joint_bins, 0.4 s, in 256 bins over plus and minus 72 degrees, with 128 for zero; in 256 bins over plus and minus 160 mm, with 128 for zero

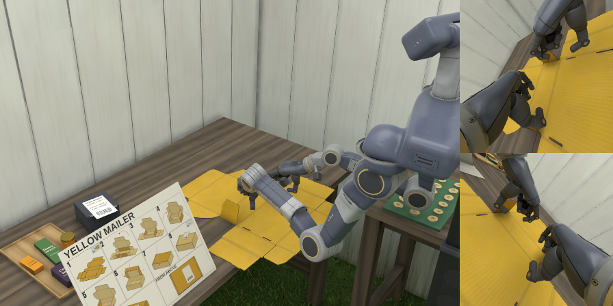R joints 29 8 -42 93 15 -44 -14, 538 -89 876, 30 9 -95, 87 38 31, 29, tips 16 16 107, 16 77 108, 6 44 75, -10 40 66, -22 39 59. L joints 0 29 -15 70 34 -60 -43, 579 24 865, 13 -7 -99, -62 77 -14, 28, tips 16 -17 107, 16 -77 108, 6 -44 74, -10 -40 66, -21 -39 60. Torso joints 649. Base. Camera -271 1228 1904, 54 -68 -50, -78 -62 0

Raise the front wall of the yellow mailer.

130 79 137 160 102 140 127 78 128 128 128 128 128 128 128 128 128 128 128 128 128 128 128 128 130 122 133 135 102 114 76 128 128 128 128 128 128 128 128 128 128 128 128 128 128 128 128 128 128 128
